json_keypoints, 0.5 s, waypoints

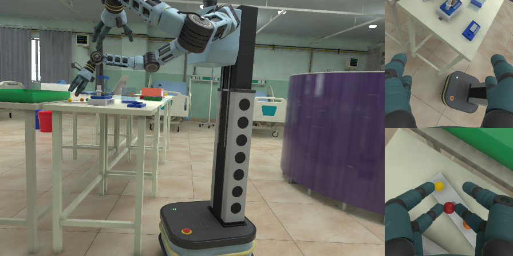R 665 -379 845, 50 15 -85, 30 -95 0, 37, tips 19 -27 131, 19 26 131, -19 15 131, -19 -15 131. L 479 130 1065, -1 -77 -64, -90 -27 33, 112, tips 19 66 131, 19 -66 131, -19 -66 131, -19 66 131. Base. Camera 503 1279 896, -30 -95 -14, -95 29 6
{"right": {"points": [604.7, -397.4, 947.4, 656.2, -351.9, 845.0, 673.2, -406.4, 845.2], "thumb": [18.6, -26.9, 131.3], "index": [18.6, 26.4, 130.7], "middle": [-18.6, 15.4, 130.8], "ring": [-18.6, -15.2, 130.7]}, "left": {"points": [480.0, 222.1, 1142.3, 419.8, 112.4, 1086.9, 538.9, 148.1, 1043.3], "thumb": [18.6, 66.1, 131.0], "index": [18.6, -66.2, 131.0], "middle": [-18.6, -66.2, 131.0], "ring": [-18.6, 66.2, 131.0]}, "base": [0.0, 0.0, 0.000]}

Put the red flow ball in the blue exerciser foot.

{"right": {"points": [561.6, -304.7, 990.4, 596.3, -255.0, 883.0, 624.4, -304.8, 884.2], "thumb": [18.6, -26.7, 130.6], "index": [18.6, 25.9, 130.3], "middle": [-18.6, 8.1, 128.5], "ring": [-18.6, -8.0, 128.4]}, "left": {"points": [479.9, 222.2, 1142.3, 419.8, 112.4, 1086.8, 538.9, 148.2, 1043.4]}}
